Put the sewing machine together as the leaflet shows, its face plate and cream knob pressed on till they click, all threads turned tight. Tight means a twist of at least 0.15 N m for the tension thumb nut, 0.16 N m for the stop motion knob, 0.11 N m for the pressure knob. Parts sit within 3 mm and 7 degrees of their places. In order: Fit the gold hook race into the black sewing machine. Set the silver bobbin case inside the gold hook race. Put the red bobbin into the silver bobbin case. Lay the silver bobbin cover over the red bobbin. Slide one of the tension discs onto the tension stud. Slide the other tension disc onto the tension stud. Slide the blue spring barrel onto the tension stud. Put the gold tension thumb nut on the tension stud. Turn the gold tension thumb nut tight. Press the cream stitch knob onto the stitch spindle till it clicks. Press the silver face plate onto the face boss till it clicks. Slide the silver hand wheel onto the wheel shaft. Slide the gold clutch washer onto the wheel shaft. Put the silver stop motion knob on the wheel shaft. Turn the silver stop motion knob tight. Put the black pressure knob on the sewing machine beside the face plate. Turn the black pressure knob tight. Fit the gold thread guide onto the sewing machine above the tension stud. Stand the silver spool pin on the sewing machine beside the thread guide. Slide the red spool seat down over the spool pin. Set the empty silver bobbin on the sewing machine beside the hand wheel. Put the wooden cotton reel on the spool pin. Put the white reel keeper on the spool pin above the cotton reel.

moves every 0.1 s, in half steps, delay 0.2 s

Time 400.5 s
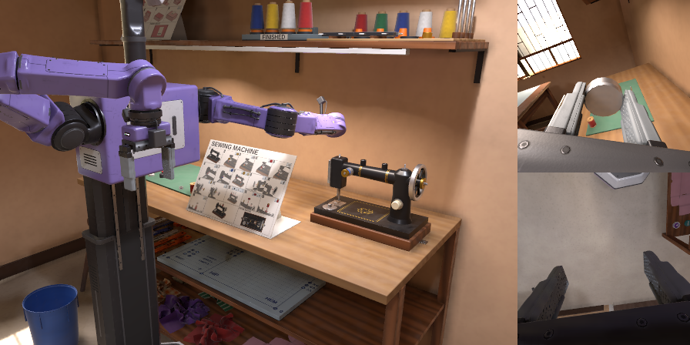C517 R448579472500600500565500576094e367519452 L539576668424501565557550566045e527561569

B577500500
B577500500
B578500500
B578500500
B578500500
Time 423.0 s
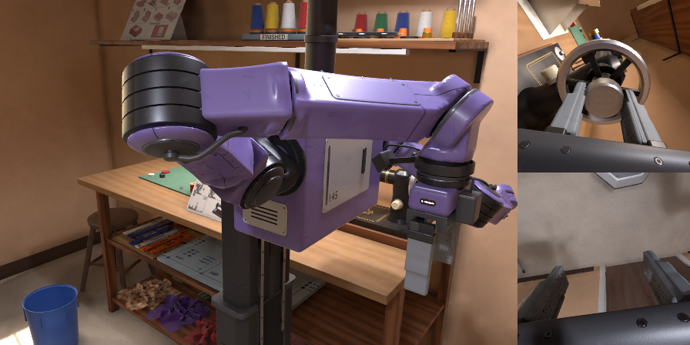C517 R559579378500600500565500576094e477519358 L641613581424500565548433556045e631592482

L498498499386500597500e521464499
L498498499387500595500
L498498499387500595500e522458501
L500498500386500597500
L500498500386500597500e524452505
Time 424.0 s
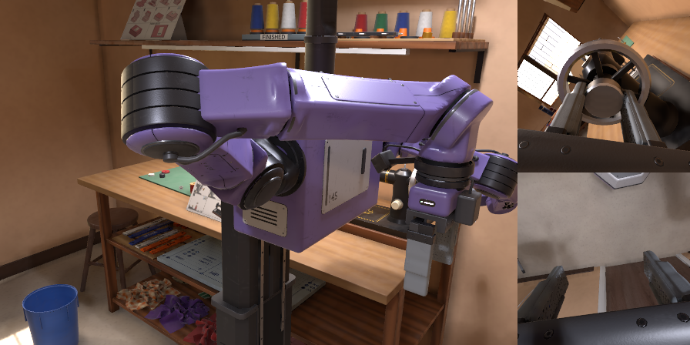C517 R559579378500600500565500576094e477520358 L640613581424500565513598515045e640574484

L500498500389500594500e524440531
L500498500403500582500
L500500500423500565500
L500500500451500541500
L500500500473500522500
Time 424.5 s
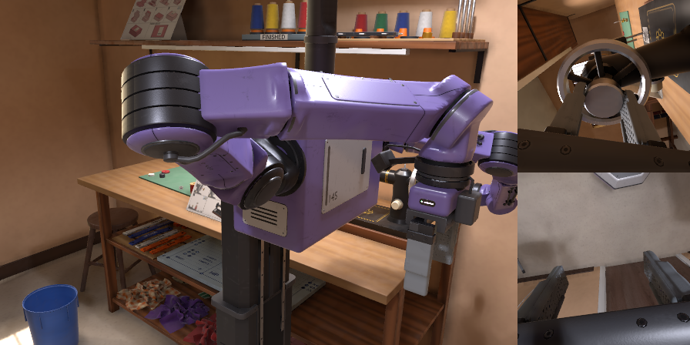C517 R559579378500600500565500576094e477519358 L640613581424500565463582457045e644563489

hold
hold
hold
hold
hold
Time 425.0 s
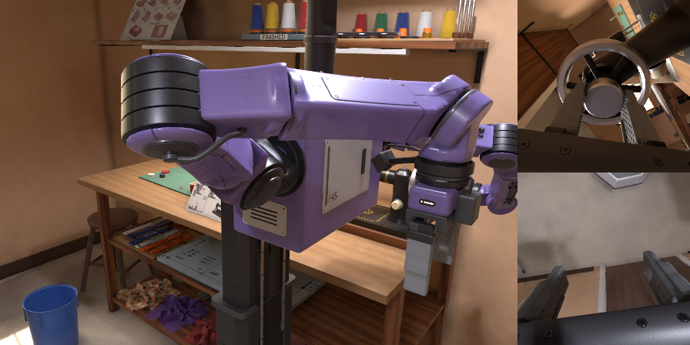C517 R559579378500600500565500576094e477519358 L640613581424500565455572448045e645561491

hold
hold
hold
hold
hold
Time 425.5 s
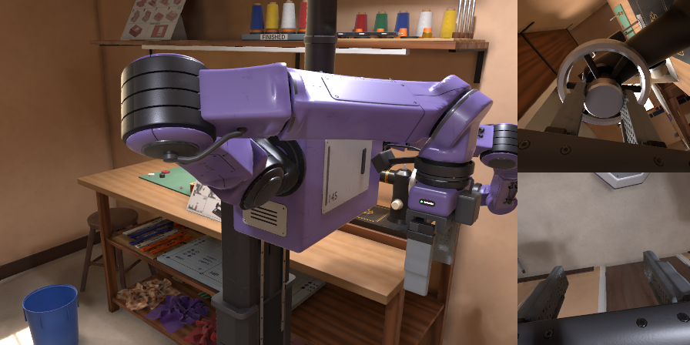C517 R559579378500600500565500576094e477519358 L640613581424500565455572448045e645561491

L500500500500500500510
L500500500502500497500
L500500500517500485500e494516488
L500500500536500469500
L500500500564500446500
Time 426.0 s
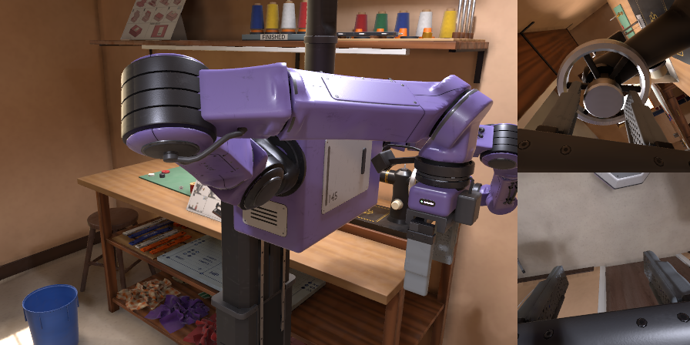C517 R559579378500600500565500576094e477519358 L640613581424500565456574449055e645561490

L501500498586500427500
L500500500602500412500e477558470
L500500500610500408500
L500500500613500405500e472566474
L500500500613500405500
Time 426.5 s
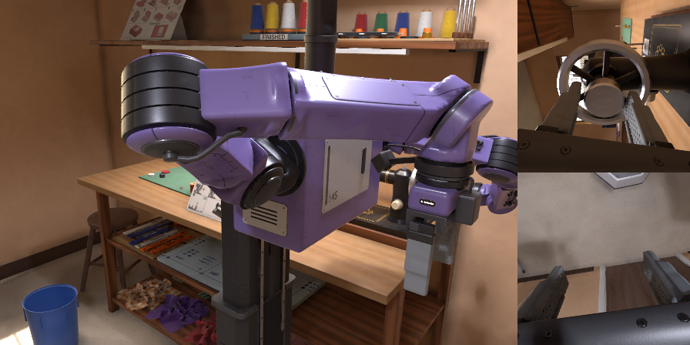C517 R559579378500600500565500576094e477519358 L640613581424500565505600506055e642570485

L500500500614500403500e472560484
L500498500614500403500
L500500500614500403500e473554492
L500500500613500405500
L500500500613498405500e474550501
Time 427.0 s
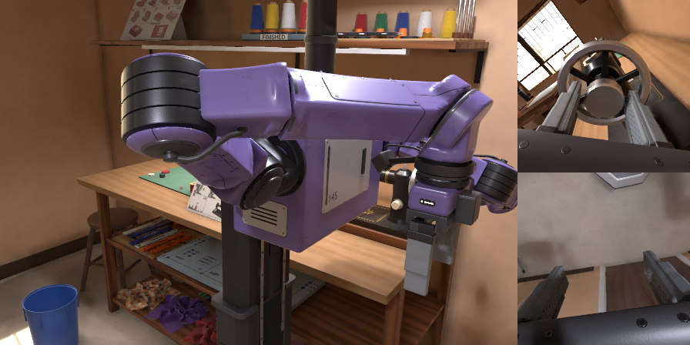C517 R559579378500600500565500576094e477519358 L640613580424500565554556563055e636581482

L500500500614498403500
L500500500614498403500e475544503
L500500500614500403500
L500500500614500403500e479538504
L500500500614500403500
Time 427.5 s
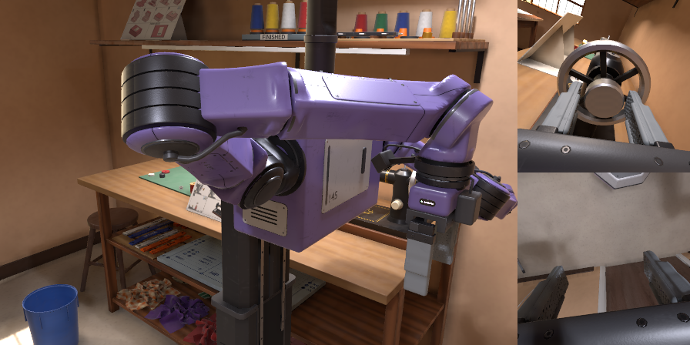C517 R559579378500600500565500576094e477519358 L640613580424500565560461570055e632590482

L500500500614500403500e481534508
L500498500613498405500
L500500500613498405500e483530509
L500500500614498403500
L499500502614500403500e483528509
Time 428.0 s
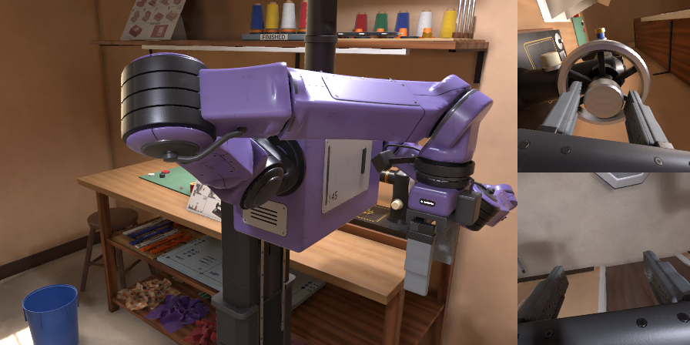C517 R559579378500600500565500576094e477519358 L641613580424500565511401513055e628596483

L500498500614500403500
L499500502614500403500e486522509
L500500500614500403500
L500500500614500403500e488518509
L500500500614500403500
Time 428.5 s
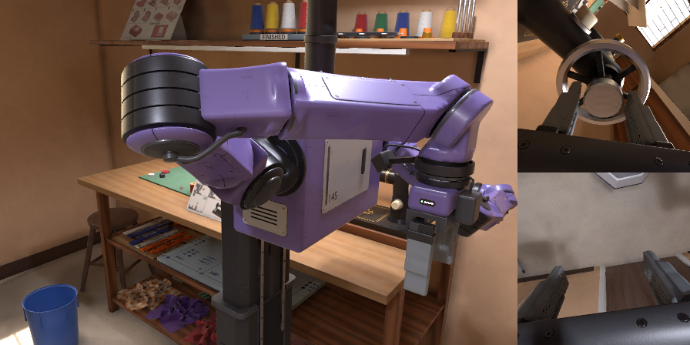C517 R559579378500600500565500576094e477519358 L640613581424500565452433444055e625600485

L500500500614500403500e488516509
L500500500611498406500
L500500500597500418500e491514508
L500500500578500434500
L500500500550500458500
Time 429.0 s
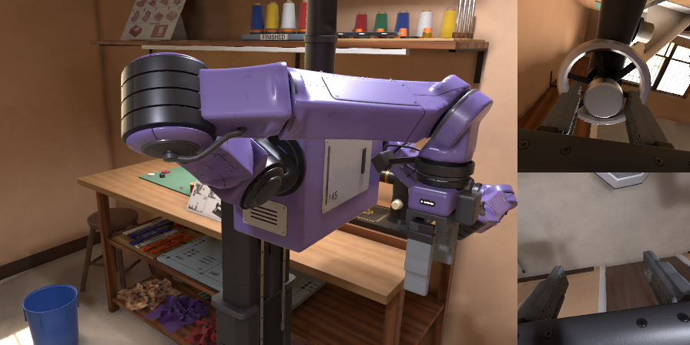C517 R559579378500600500565500576094e477519358 L641613581424500565438531428055e624602486

hold
hold
hold
hold
L500500500500500500460
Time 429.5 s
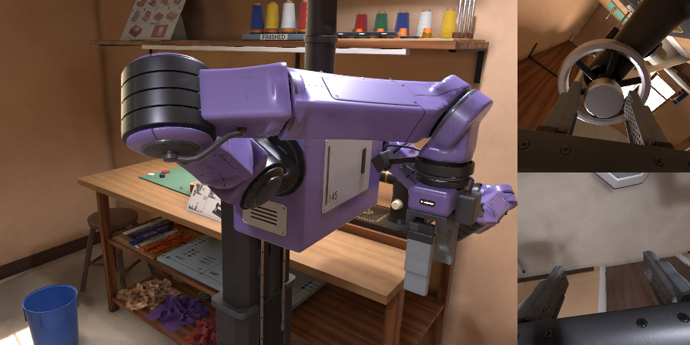C517 R559579378500600500565500576094e477519358 L641613580424500565444550434055e623603486

L500500500500500500460
L500500500500500500460
L500500500500500500490
L500500500498500503490
L500500500485500513490
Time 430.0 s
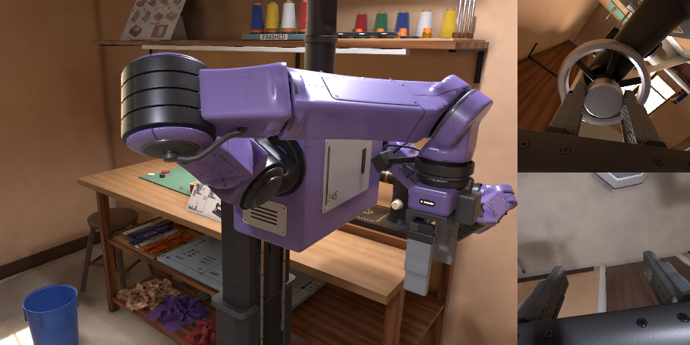C517 R559579378500600500565500576094e477519358 L641613580424500565444550434045e623603486

L500500500465500529500e500500500
L500500500440500550500
L500500500418500568500e502496497
L500500500403500582500
L500500500396500587500e506490495
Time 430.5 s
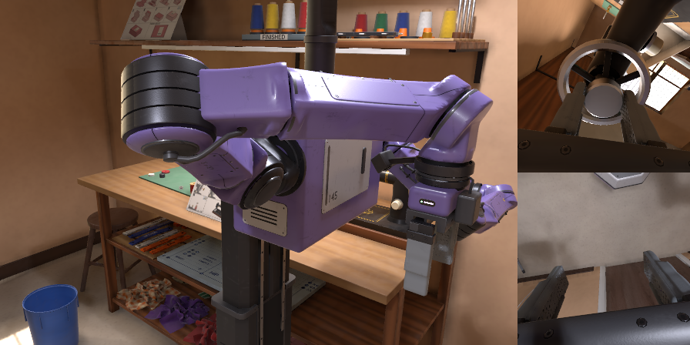C517 R559579378500600500565500576094e477519358 L641613580424500565436519425045e624603486

L500500500394500590500
L500500500394500590500e508488493
L500500500393500592500
L500500500391500590500e509486492
L500500500391500590500
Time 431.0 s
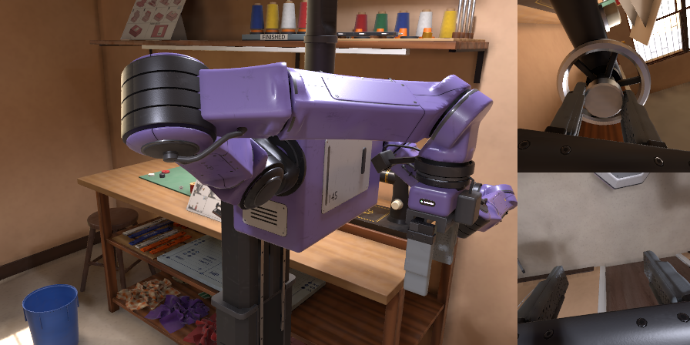C517 R559579378500600500565500576094e477519358 L641613581424500565452434443045e625600485

L500500500391500590500e510482493
L499500502392500589500
L500500500392500589500e512478491
L500500500392500589500
L500500500391500590500e513476492
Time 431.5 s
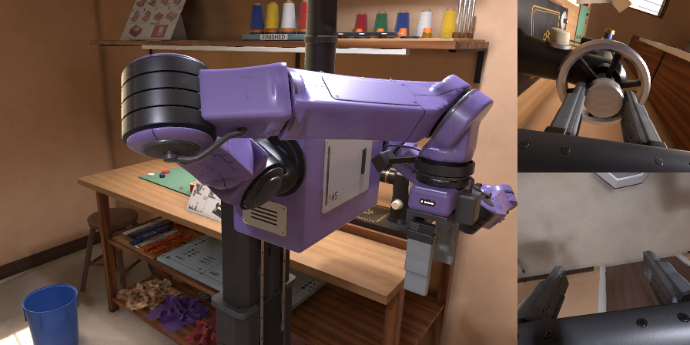C517 R559579378500600500565500576094e477519358 L641613581424500565507401507045e628597483

L500500500391500590500
L500498500391500590500e515472494
L499498502392500589500
L499498502392500589500
L497498500394500590500e521464496
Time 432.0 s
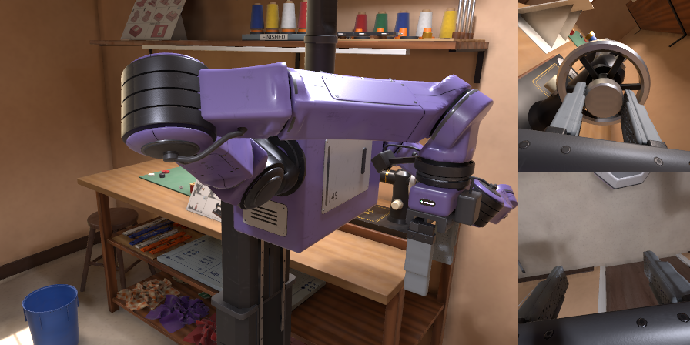C517 R559579378500600500565500576094e477519358 L640613581424500565556450566045e631592482

L498498499394500590500
L500498500393500592500e520464500
L500498500395500589500
L500498500408500578500
L500498500424500563500e516470505
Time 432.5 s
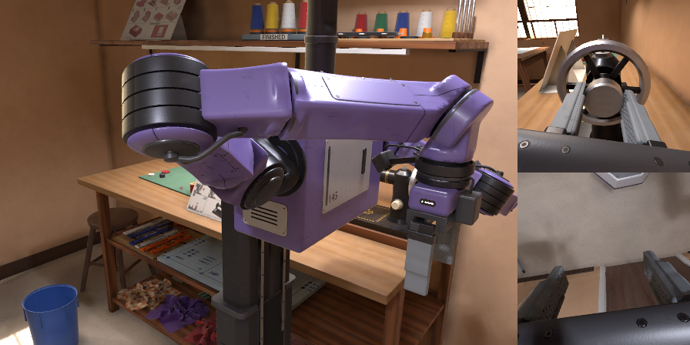C517 R559579378500600500565500576094e477519358 L640613581424500565560540570045e635584482

L499498502437500553500
L499498502444500548500
L499498502446500544500
L500498500448500546500
L500498500449500544500e511476506
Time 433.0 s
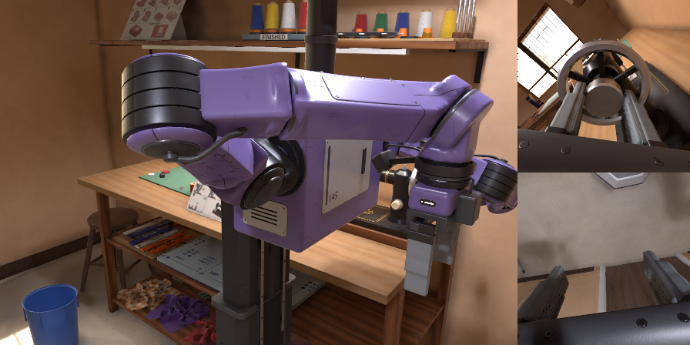C517 R559579378500600500565500576094e477519358 L640613581424500565535585540045e638578483

L500498500450500542500
L500500500458500536500
L500500500502500497500
hold
hold
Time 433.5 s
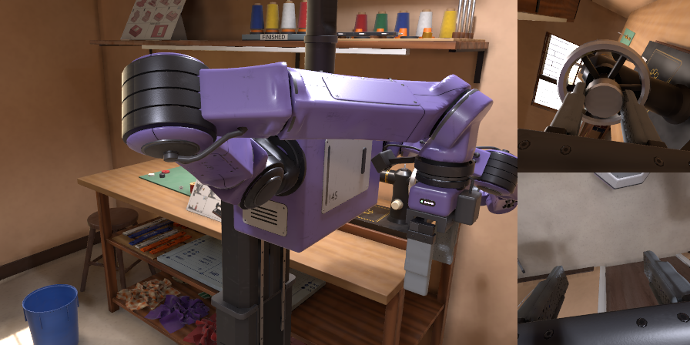C517 R559579378500600500565500576094e477519358 L640613581424500565513598515045e640574484

hold
hold
hold
L500500500501500498500
L500500500495500504500
